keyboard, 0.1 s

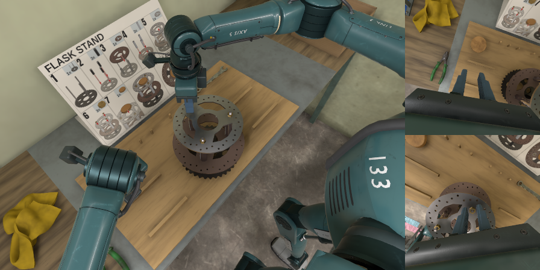R -51 527 425, -1 100 0, 0 0 100, 21. L -196 520 191, -29 93 21, 61 1 79, 26. Base. Camera 724, -3 85 53, 100 3 0

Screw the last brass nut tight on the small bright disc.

R> e11 x19
